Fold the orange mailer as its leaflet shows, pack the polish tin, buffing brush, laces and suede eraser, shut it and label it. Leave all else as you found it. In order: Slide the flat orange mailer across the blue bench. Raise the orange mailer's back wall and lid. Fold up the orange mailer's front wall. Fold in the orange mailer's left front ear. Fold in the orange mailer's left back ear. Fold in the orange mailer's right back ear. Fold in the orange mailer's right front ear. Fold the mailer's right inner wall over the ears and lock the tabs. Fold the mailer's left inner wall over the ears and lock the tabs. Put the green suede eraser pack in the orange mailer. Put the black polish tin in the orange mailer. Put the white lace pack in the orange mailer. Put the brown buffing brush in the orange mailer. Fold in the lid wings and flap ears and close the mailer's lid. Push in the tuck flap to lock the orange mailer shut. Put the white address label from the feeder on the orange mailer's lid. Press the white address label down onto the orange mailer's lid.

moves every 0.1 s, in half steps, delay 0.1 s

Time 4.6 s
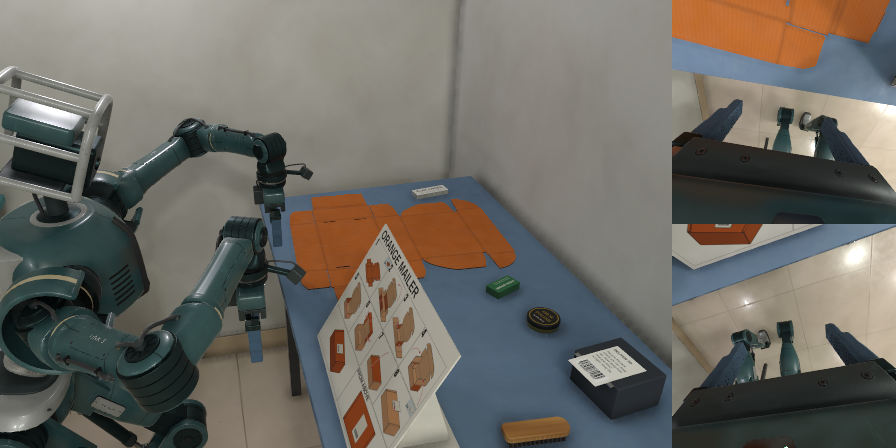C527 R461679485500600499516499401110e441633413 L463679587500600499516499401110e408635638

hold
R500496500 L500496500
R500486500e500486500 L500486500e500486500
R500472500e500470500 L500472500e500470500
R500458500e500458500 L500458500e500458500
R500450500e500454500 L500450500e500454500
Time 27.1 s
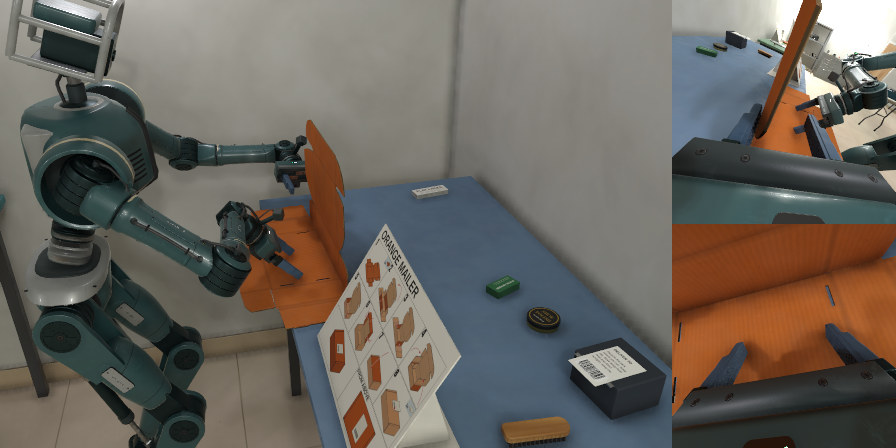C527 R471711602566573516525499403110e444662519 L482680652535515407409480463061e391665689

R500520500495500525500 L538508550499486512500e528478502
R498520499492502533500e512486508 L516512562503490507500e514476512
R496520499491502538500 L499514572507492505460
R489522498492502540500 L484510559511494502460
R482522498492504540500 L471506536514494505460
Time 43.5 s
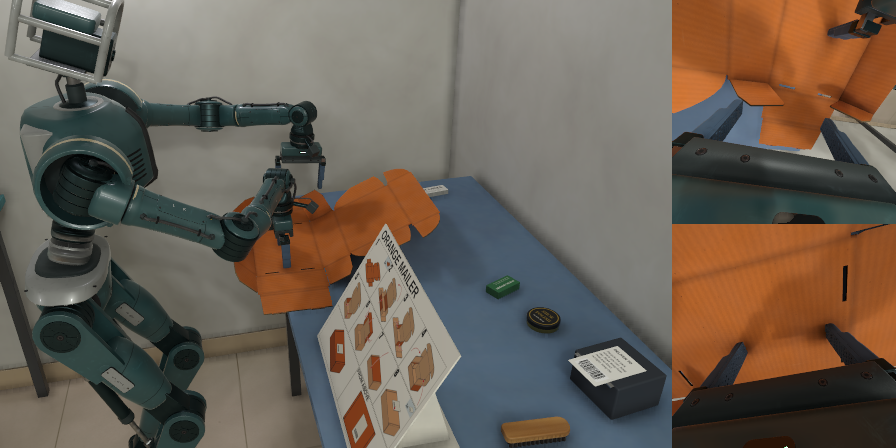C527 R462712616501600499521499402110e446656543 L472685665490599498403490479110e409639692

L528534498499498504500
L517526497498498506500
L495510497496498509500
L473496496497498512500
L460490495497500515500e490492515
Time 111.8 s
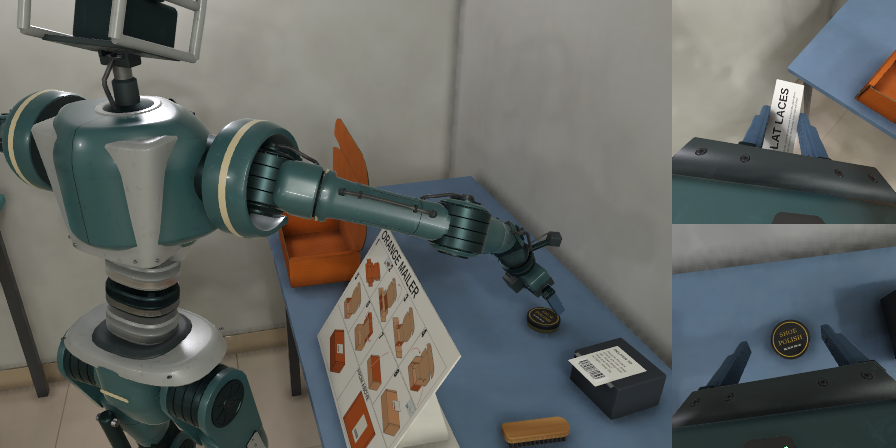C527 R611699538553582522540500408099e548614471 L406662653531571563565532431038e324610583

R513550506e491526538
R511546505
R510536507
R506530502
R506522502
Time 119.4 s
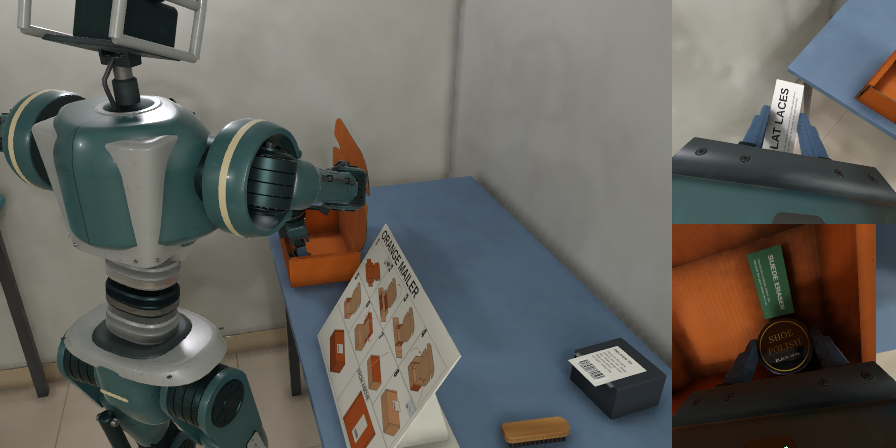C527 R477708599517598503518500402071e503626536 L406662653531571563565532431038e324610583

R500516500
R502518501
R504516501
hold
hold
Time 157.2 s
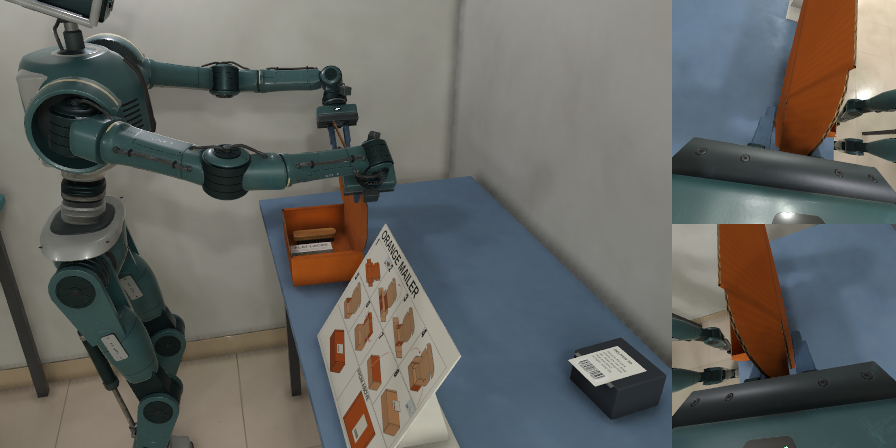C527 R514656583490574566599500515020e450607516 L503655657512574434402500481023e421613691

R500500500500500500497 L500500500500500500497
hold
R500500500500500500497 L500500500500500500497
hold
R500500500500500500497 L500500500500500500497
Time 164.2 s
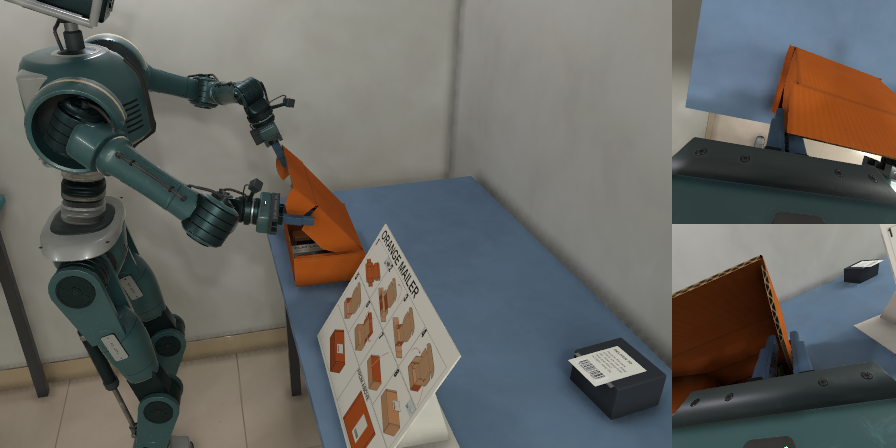C527 R485668586598518505503510401019e441630514 L466659646538593503523493403002e404625705

R477494499499500502500
R468492497498500506500
R475494497498498513500
R488494497499498523500
R493490495496496541500e509462472
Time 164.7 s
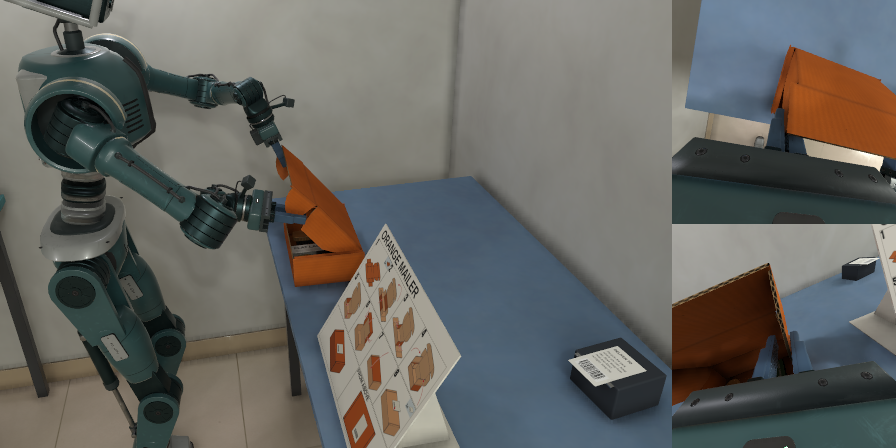C527 R479667585597525506503510401019e440630511 L466659645538592502523493403002e404625705

R493486493495492560500e512444465
R489484495495490571500e512438465
R485482494494490576500e511438469
R483478493494490576500
R483478493494492569500
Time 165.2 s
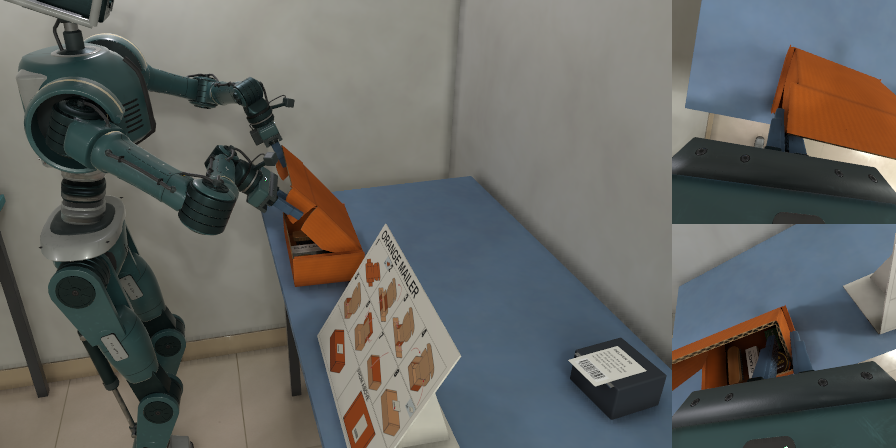C527 R476663583566574509505507400019e443614503 L466659645538592502523493403002e404625705

R486482495495494553500
R489490498498496535482
R494496498500498517500
hold
hold
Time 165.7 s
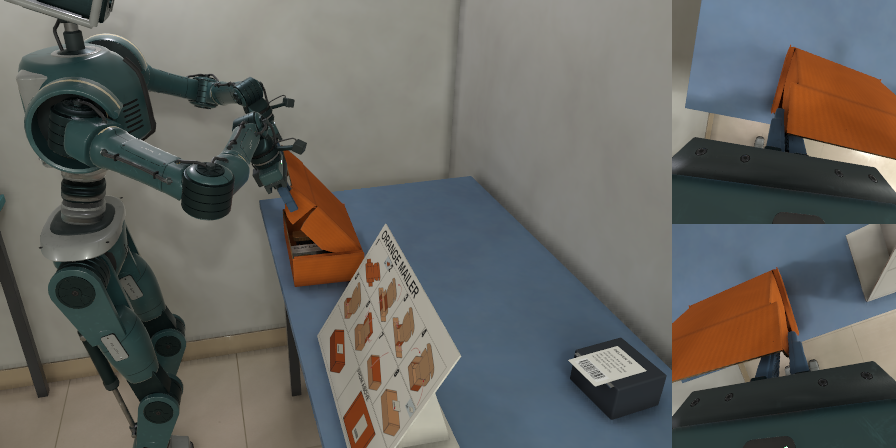C527 R474660582537593509507507401005e444610502 L466659645538592502523493403002e404625705

hold
hold
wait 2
R488522499499500487500 L487522498502500489500e483504510
R476544496499500473500 L473542496507502476500
R466562493500500461500 L465562495509502465500
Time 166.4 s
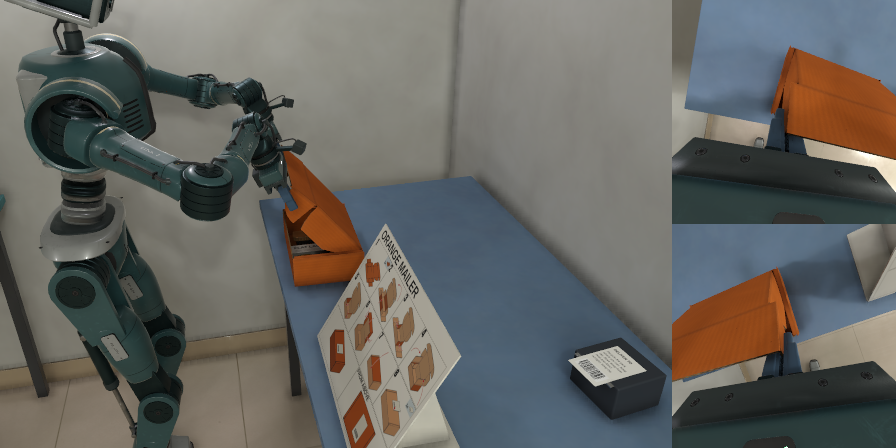C527 R472662582542590511509508401002e442613500 L464662645544590504522493403002e400626707

R464572492501500457500 L463570494510502461500
R467580492500500454500e476562503 L465580495509502458500
R474582492500500454500e473566511 L471580497511502456500
R483584493500500454500e471570517 L477582499513502456500
R487586494500502454500e470574526 L483584500513502456500
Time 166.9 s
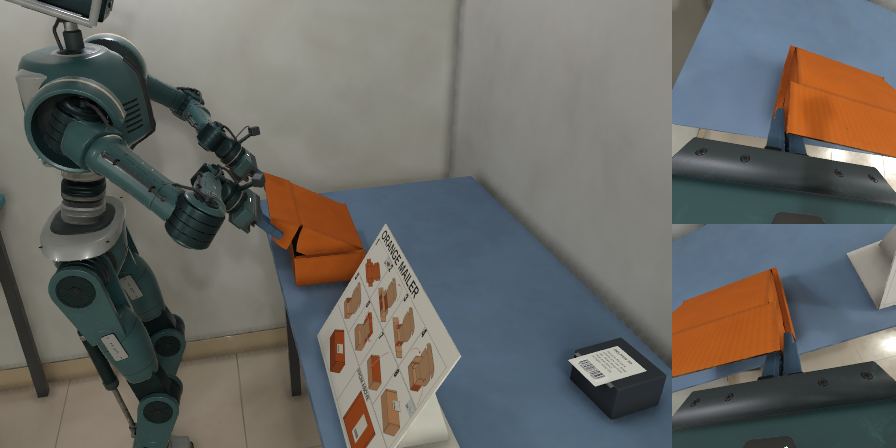C527 R464681580574566514514505401002e435629501 L455680645574566510518495402002e384638708

R495580494502502455500e473568532 L490580500512502457500
R498576496501502460500e473562535 L494574501512502462500
R501558496501502470500e477548533 L498558499509502470500
R502542497503502478500 L500542500505500479500
R504534498502502482500 L501534498502500482500
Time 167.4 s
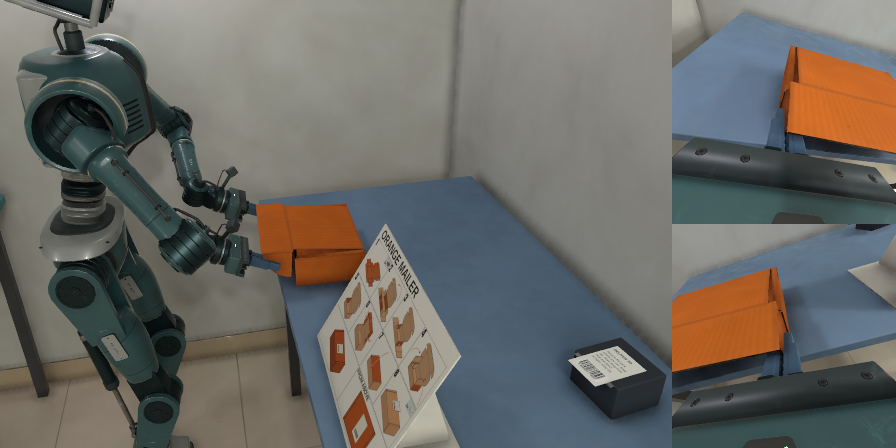C527 R462698580591538516516501401002e430641507 L454697645591538514515499401002e378648702

R506530499503504485500 L502530501503500485500
R503518499501504491500 L500520500501502491500
hold
hold
R504506498501502496500 L502508501501500496500
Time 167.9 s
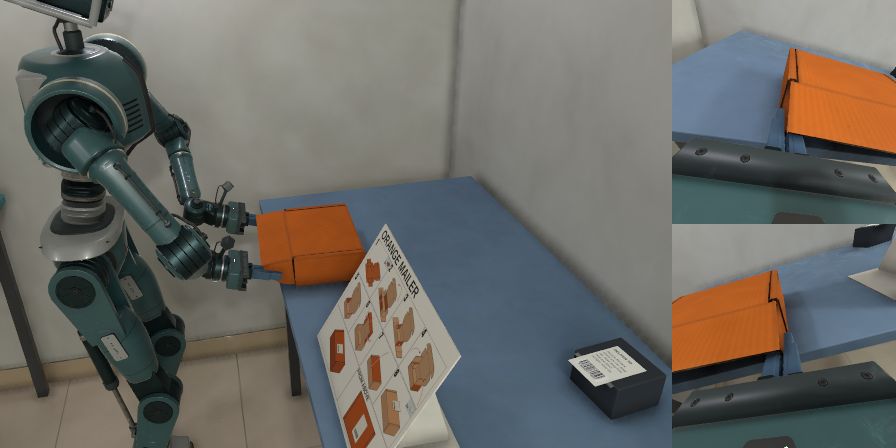C527 R463703580595526516516501401002e427646511 L454703645595526514515499401002e377652698

R506508499502502489500 L504510501501500488500
R506508499503502488500 L504510501499500487500
R507508500506502492500 L504508501498500489500
R509506501509502494500 L507508500493502493500
R506506502511502498500 L506506499491502496500
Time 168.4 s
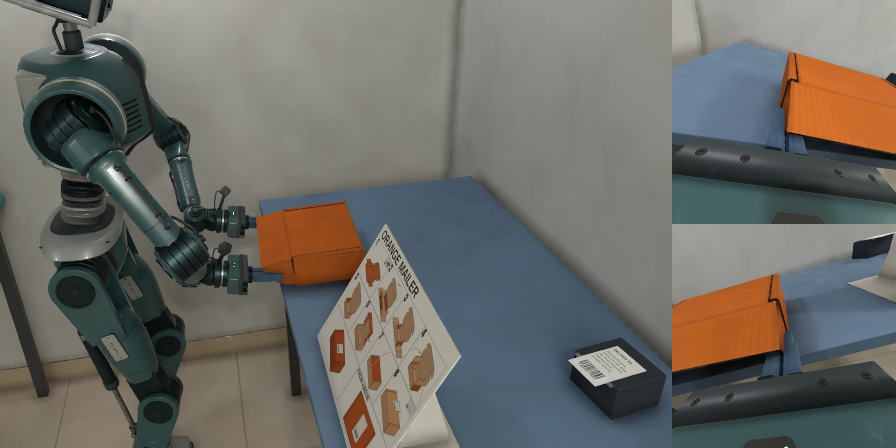C527 R464704580597514517517503402002e425649514 L455703645598515514515497401002e377654695

R503504502512500501500 L502504497489502498500
R505504503512500501500 L502504497488502497500
R506504502507502500500 L504504498492502497500
R506504502500502500500e504500508 L503504499498500499500
R506504499496502499500e506498509 L502504501503500499500
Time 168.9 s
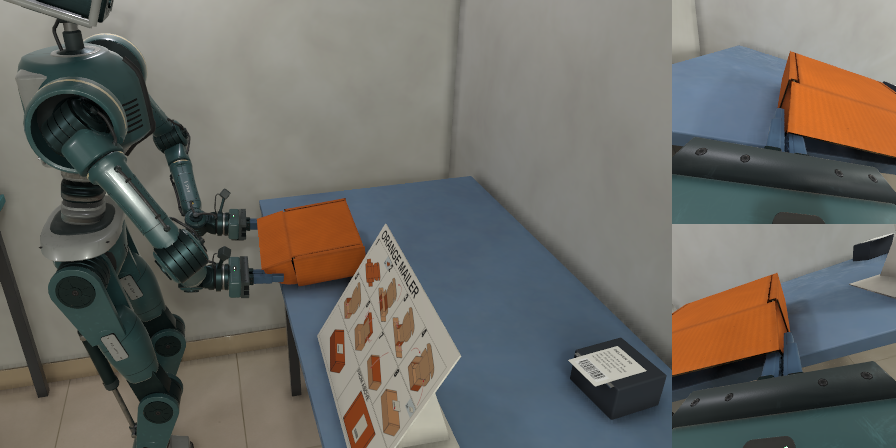C527 R464705580598511517517506402002e425650515 L456704645598512513514495401002e377655694

R507504497494504498500 L502504504506500502500
R505502496491504499500 L502504504509498501500
R506504495492504497500 L501504506509498501500
R507504497496504495500 L502504504505498496500
R507504497500502493500 L503506502502500494500
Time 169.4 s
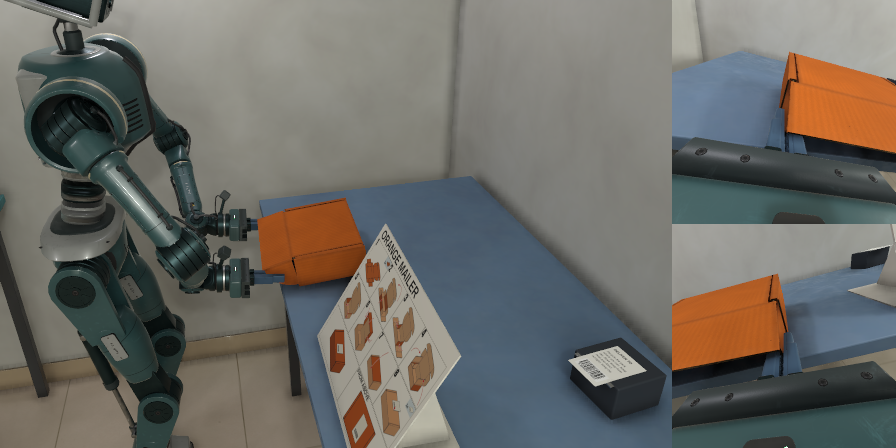C527 R465705580598508516516500401002e425650516 L456704645598509515515501401002e377655692

R506504499503502492500 L503506502500500490500
R507504500506502492500 L504506501497502491500
R507504500507500493500 L504506501497502491500
R506504499506500495500 L503506499497502491500
R503504499505502496500
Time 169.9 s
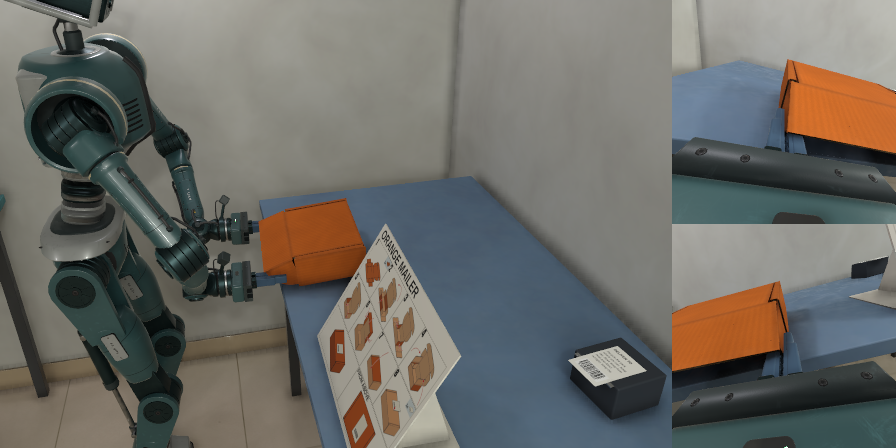C527 R466705580599499517517501401002e423652519 L457704645599500515515499401002e378657689

L502504501
hold
hold
L500500500500500500500
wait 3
L500500500498500499514
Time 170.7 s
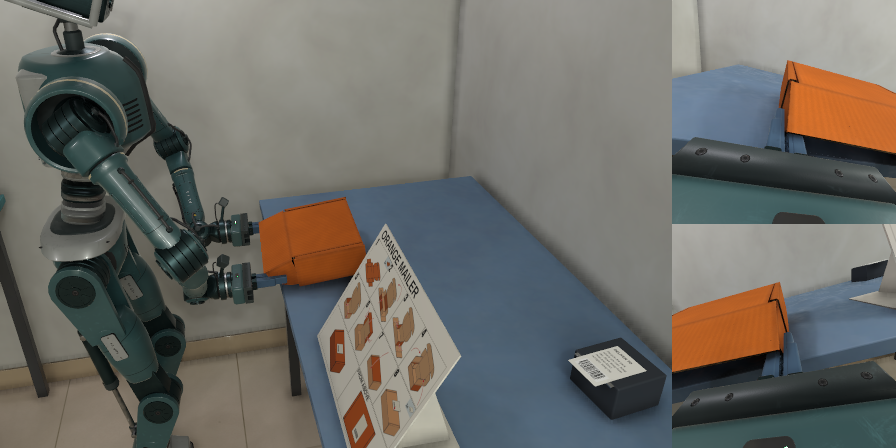C527 R466705580599497517517502401002e423653520 L457704645599497515515499401002e378657689

hold
hold
R503502499
L496502499498502506500
L478504497496502519500
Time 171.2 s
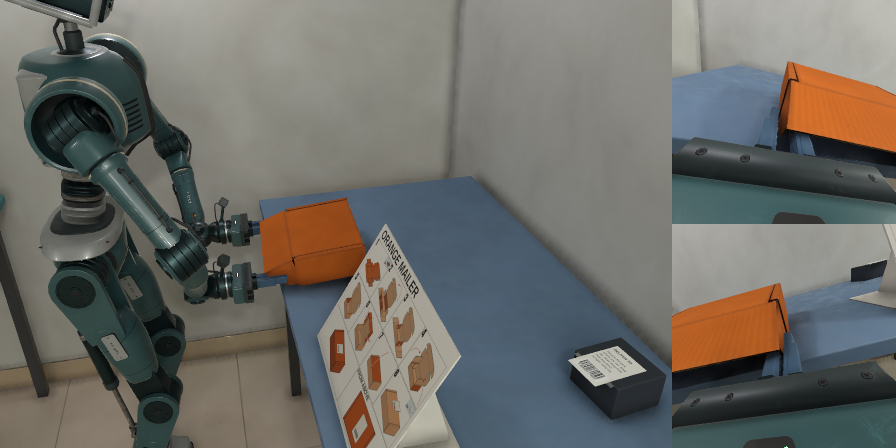C527 R466705580599497516516502401002e423653520 L457705645599499514514498401016e378657689

L457506495496502531500
L442504492497504539500
L444502493497506539500
L462500498498506528500
L480498511499508516500
